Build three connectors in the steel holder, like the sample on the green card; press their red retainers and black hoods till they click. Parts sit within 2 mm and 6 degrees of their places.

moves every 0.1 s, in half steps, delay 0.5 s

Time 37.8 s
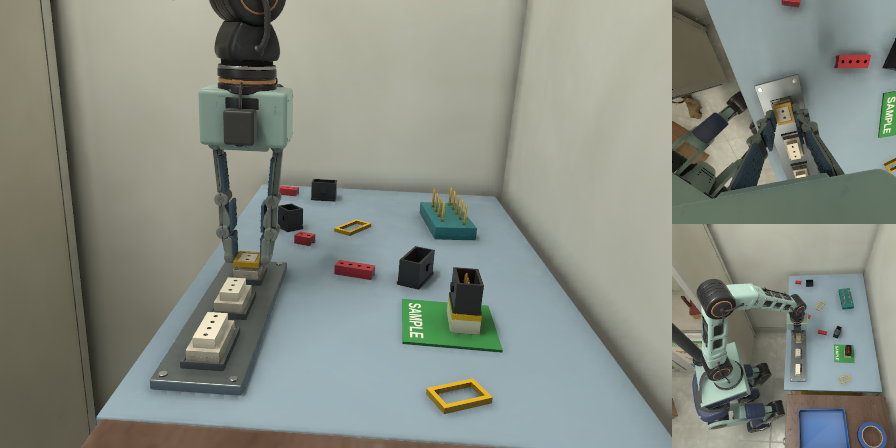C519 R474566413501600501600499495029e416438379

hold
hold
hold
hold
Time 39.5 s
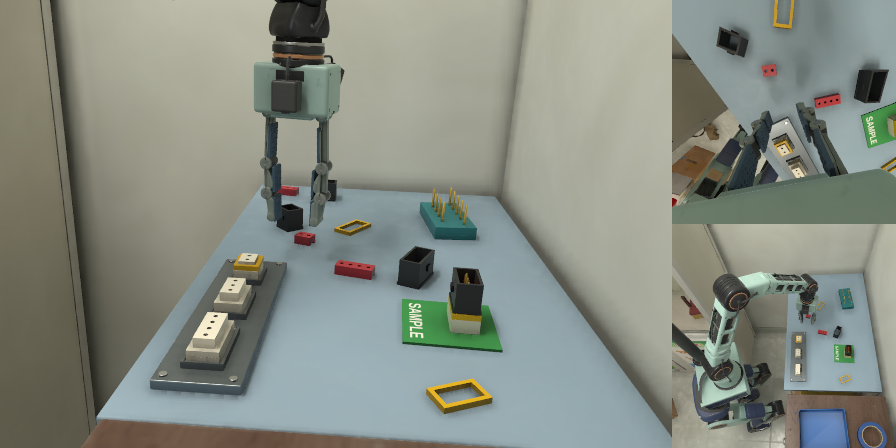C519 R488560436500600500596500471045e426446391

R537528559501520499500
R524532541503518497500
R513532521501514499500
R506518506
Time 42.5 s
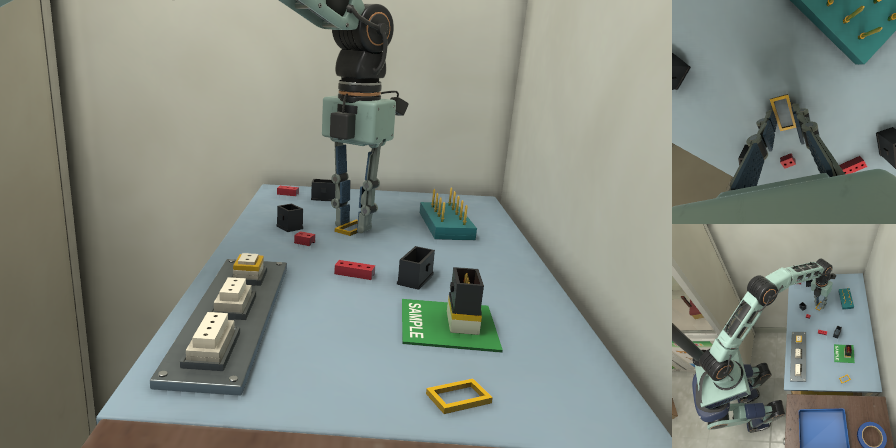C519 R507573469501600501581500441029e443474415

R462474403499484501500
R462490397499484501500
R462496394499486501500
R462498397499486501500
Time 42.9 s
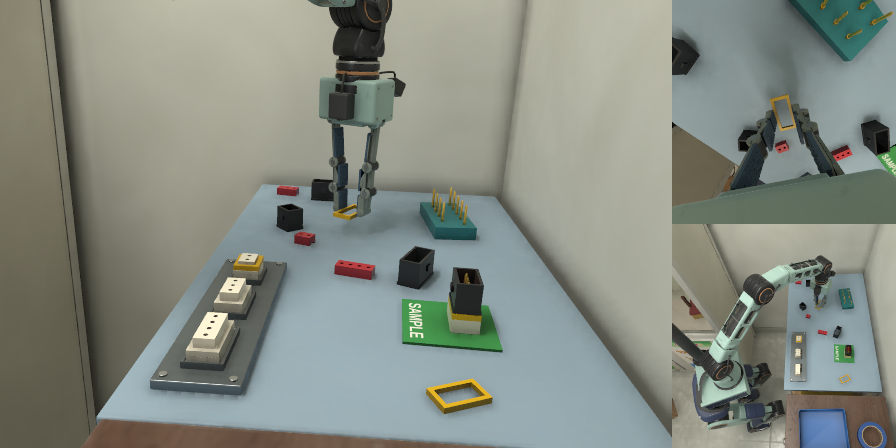C519 R506564464501600501584500446029e441468412

R460500395499484501500
R460500398499486501500
R460500393499486501500
R462498397499486501500
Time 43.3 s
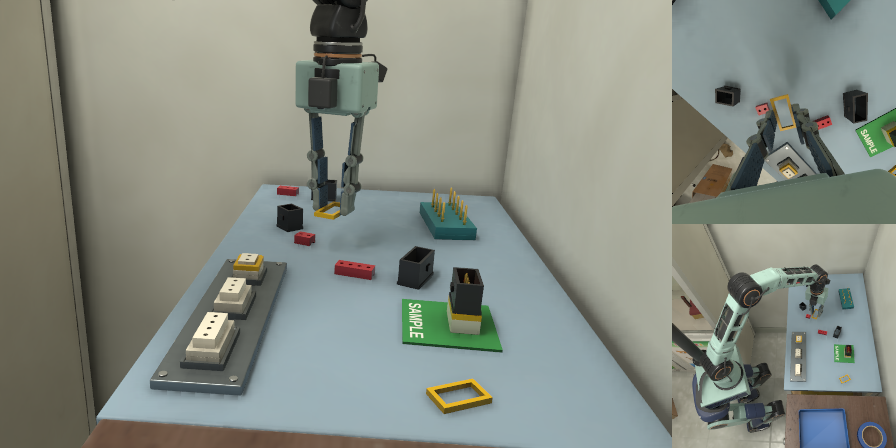C519 R498559443502600502590499457029e433453398

R462500397497484503500
R460500395499484501500
R460500395499486501500
R462500397499486501500
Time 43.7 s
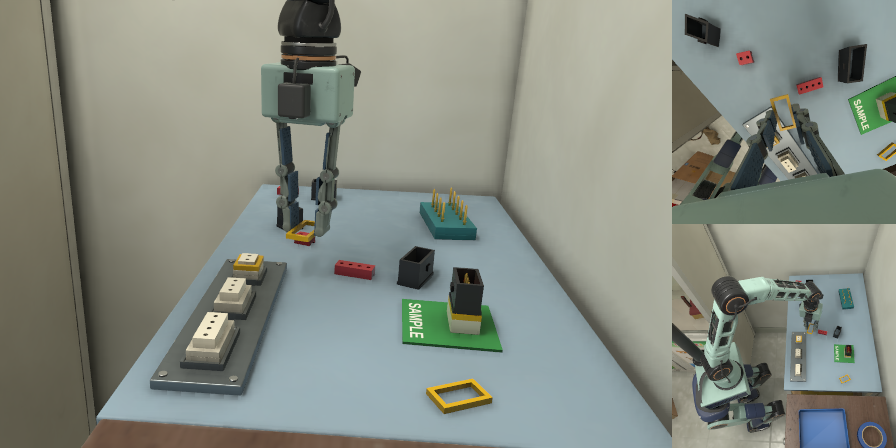C519 R490559420502600502594499467029e425443385

R463502401499486501500
R467506408499486501500
R472508424499486501500
R481512448497488500500
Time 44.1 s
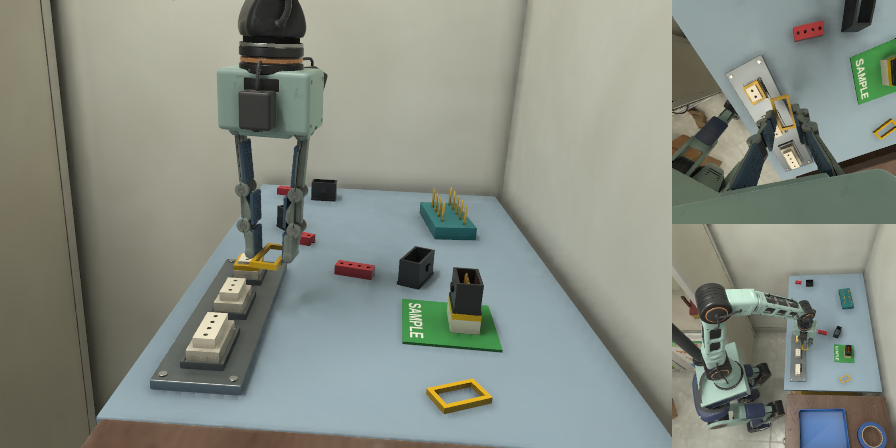C519 R481559397501600502598499478029e415437374

R489514466499490499500
R494510483
R499502496
R500500500499500501500
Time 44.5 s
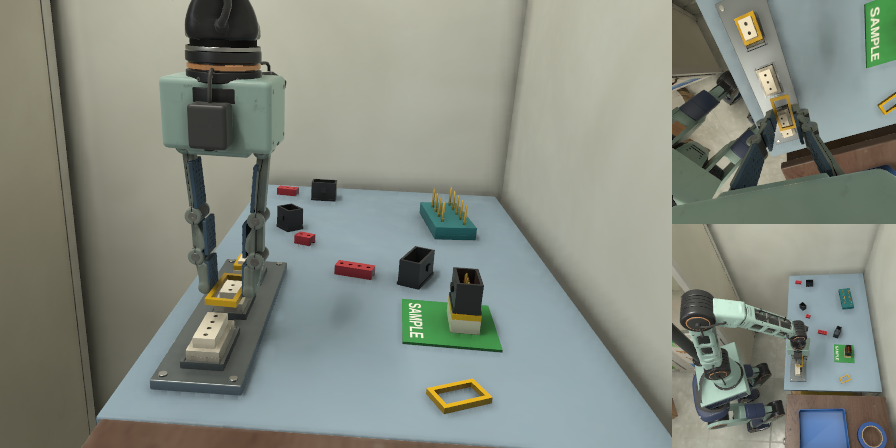C519 R474560377501600502599499489029e407434367

R500500500
hold
R500500500
R500506500
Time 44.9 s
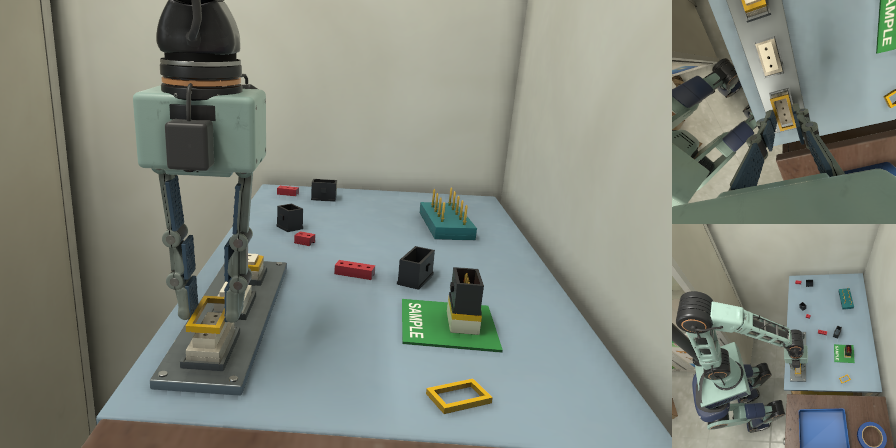C519 R472562370501600501600499494029e406433365

R500512500
R500514500
R499512499
R499510499
R500510500
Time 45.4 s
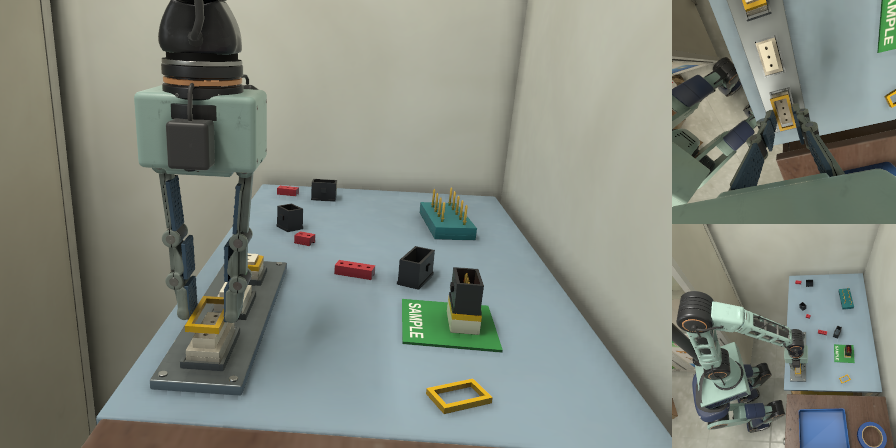C519 R472562370501600501600499495029e406433365

R500510500
R500508500
R500504500
hold
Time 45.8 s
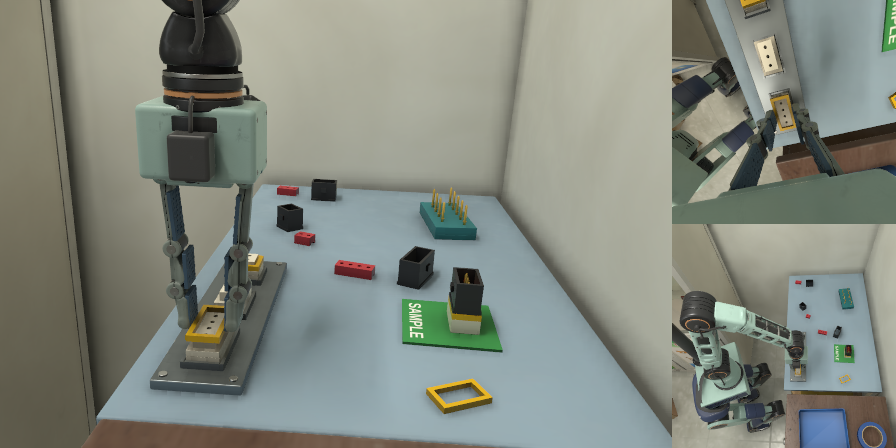C519 R472565370501600501600499495029e408434365

hold
R500502500500500500512
hold
hold
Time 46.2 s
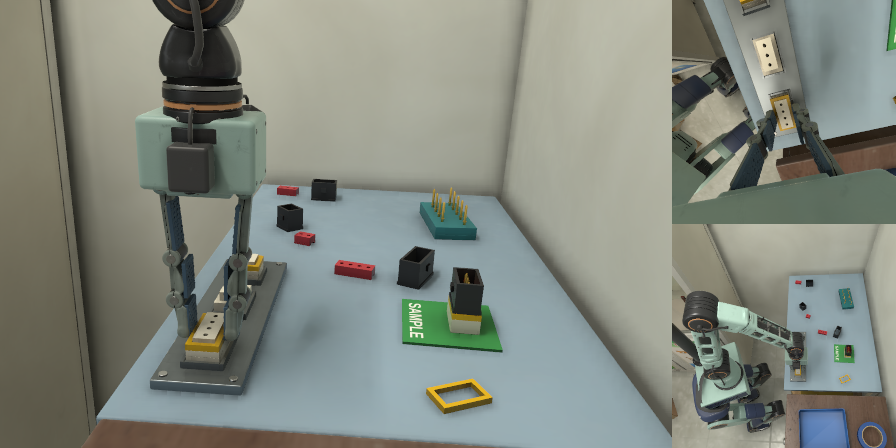C519 R472567370501600501600499494029e409434366

hold
hold
hold
R506480500500512500500
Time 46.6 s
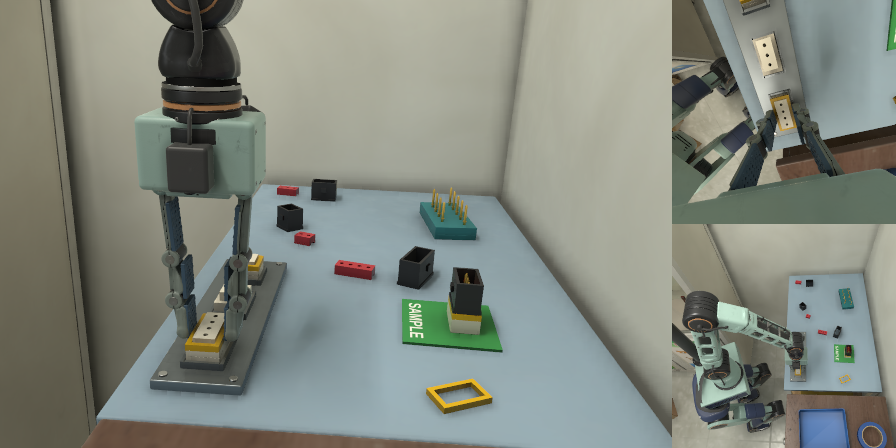C519 R471567370501600500600499494034e409434366

R514460497500526500504
R541456490500538500500
R572466484500544500500
R600478479501548501500
R613490474500548500500e583530518
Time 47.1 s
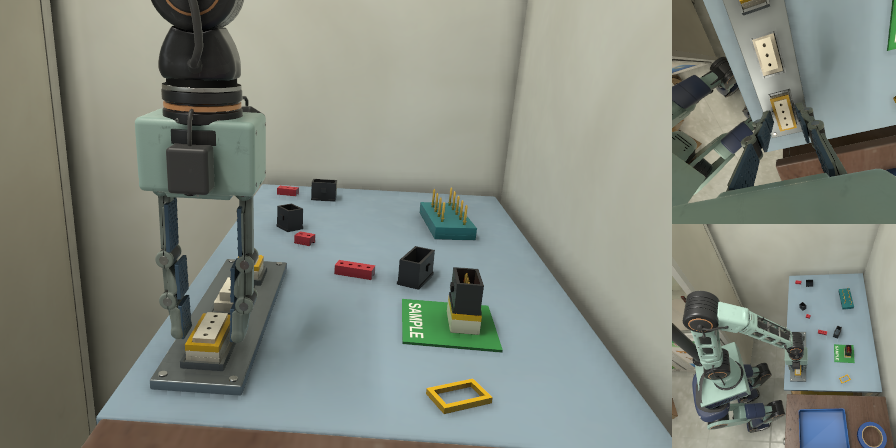C519 R471567370501600501600499493041e410434366

R620498473500548500500
R622500474499548499500
R620508473499548499500
R613516474499548499500
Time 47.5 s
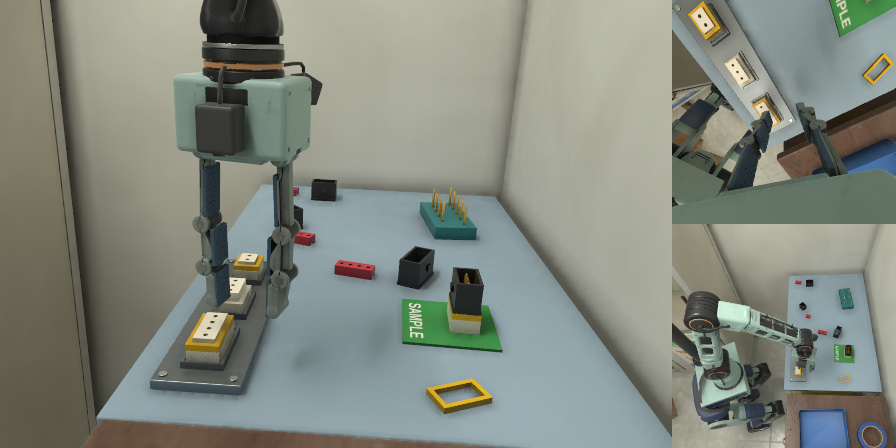C519 R483558368501600501594499465045e410434366

R592530479500550497500
R566540484500548497500
R540542491500540497500
R518538496500530497500
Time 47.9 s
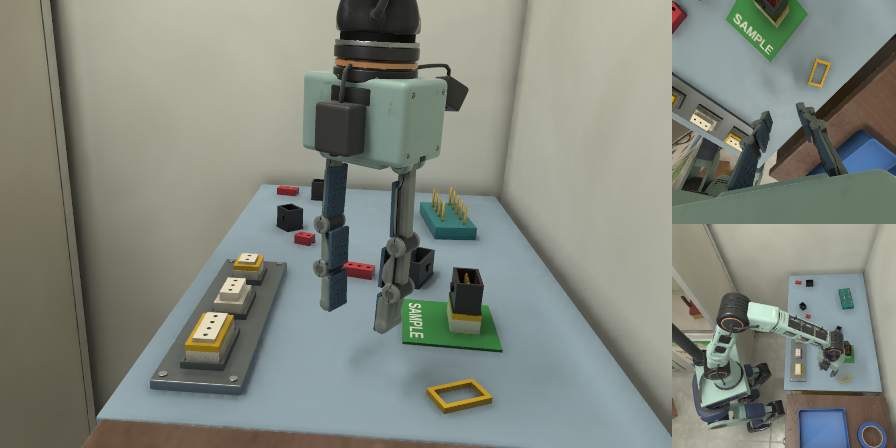C519 R508557362500600501575500434045e430442369

R504520499500516497500
R500506500500506497500
hold
hold
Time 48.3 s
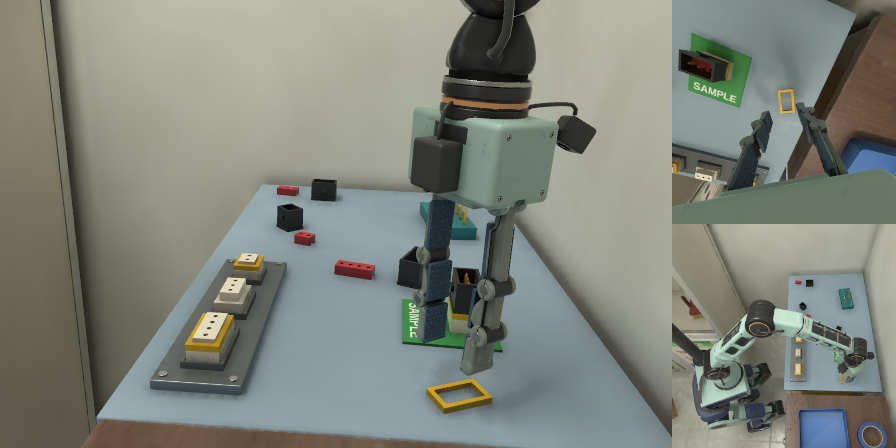C519 R526564358500600501547501412045e447455371

R500508500
R500518500
R500522500
R500518500
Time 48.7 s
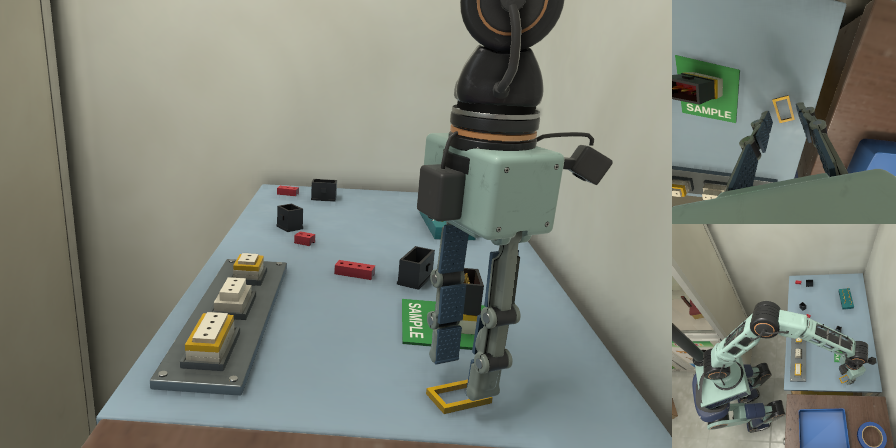C519 R528568357501600501537500407045e450458371

R499514499
R499510499
hold
hold
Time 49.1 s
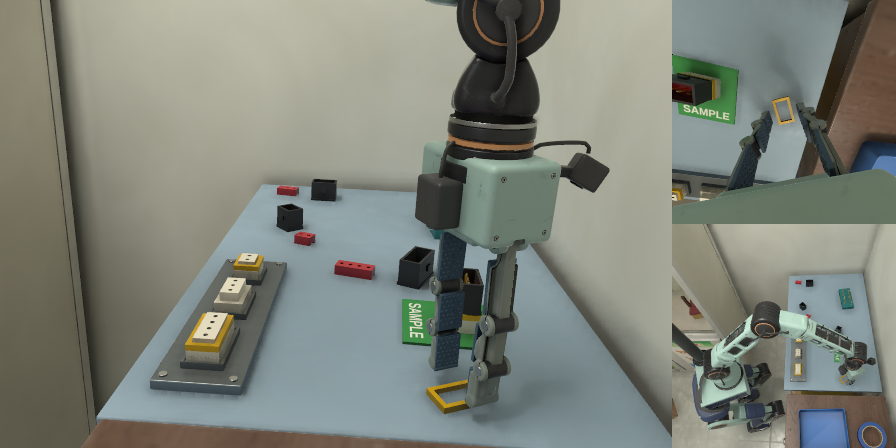C519 R528571357501600501537500407045e451458371

R500500500500500500460
R500500500500500500460
R501500501500500500460
R501500501500500500467
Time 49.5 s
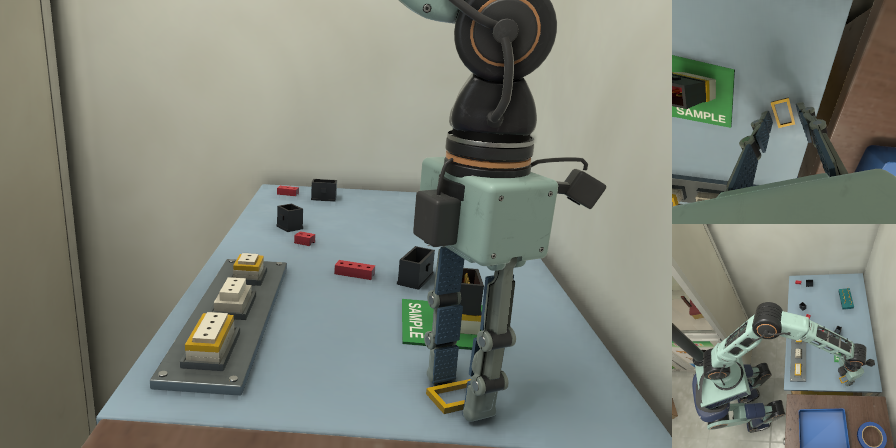C519 R528573357501600501537500407045e452459371

hold
hold
hold
hold
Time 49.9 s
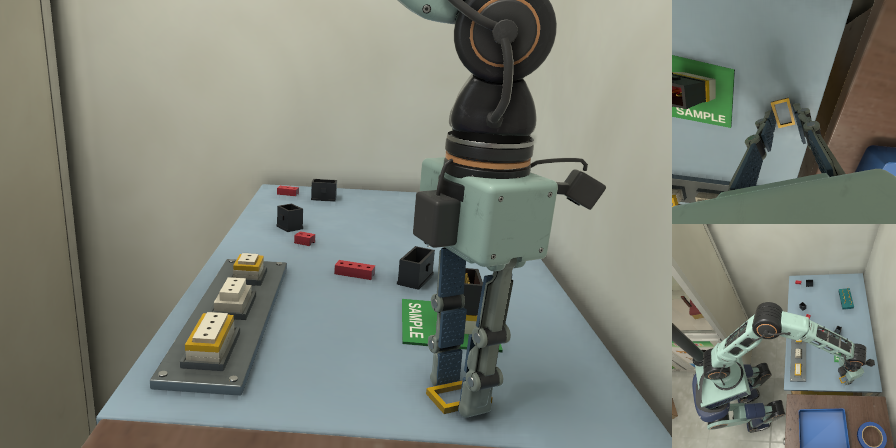C519 R528573357501600501537500407030e452459371

R496480501500488500500
R492458506500478500500
R472442517500468500500
R451444533499462501500
R431456547499458501500
R420474553499458501500
